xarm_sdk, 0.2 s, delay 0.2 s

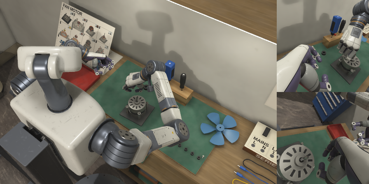R 473 50 922, 6 7 -100, -55 84 3, 7, tips 17 31 107, 18 63 108, 6 43 74, -10 40 66, -21 39 59. L 453 209 982, -24 -66 -71, -94 34 0, 22, tips 16 -21 106, 17 -72 108, 7 -43 74, -10 -40 66, -21 -39 60. Base. Camera -198 -523 2085, 47 38 -80, 60 -80 -2
right.set_servo_cartesian([472.9, 50.5, 921.9, 178.2, 5.1, -147.0])
right.set_gripper_position(60)
right.move_thumb(17.1, 31.2, 106.5)
right.move_index(17.7, 63.0, 107.9)
right.move_middle(6.2, 43.0, 74.0)
right.move_ring(-9.6, 40.2, 65.8)
right.move_little(-21.2, 39.3, 59.1)
left.set_servo_cartesian([453.3, 209.2, 982.5, 179.8, -44.9, -109.7])
left.set_gripper_position(194)
left.move_thumb(16.3, -20.8, 106.2)
left.move_index(16.6, -72.2, 107.6)
left.move_middle(6.7, -43.2, 74.1)
left.move_ring(-9.8, -40.1, 65.8)
left.move_little(-21.1, -38.8, 59.8)
base.move(0.0, 0.0, 0.0)

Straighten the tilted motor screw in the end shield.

right.set_servo_cartesian([454.3, 48.1, 939.4, 177.1, 5.2, -165.9])
right.set_gripper_position(59)
right.move_thumb(17.2, 31.3, 106.5)
right.move_index(17.7, 62.9, 107.9)
right.move_middle(6.1, 43.1, 74.3)
right.move_ring(-9.6, 40.1, 65.7)
right.move_little(-21.0, 39.3, 59.1)
left.set_servo_cartesian([453.0, 209.4, 982.5, 179.8, -44.9, -109.7])
left.move_index(16.3, -72.9, 108.1)
left.move_middle(6.7, -43.5, 73.4)
left.move_ring(-9.9, -39.9, 65.7)
left.move_little(-21.6, -38.8, 59.9)
base.move(0.0, -0.1, 0.0)
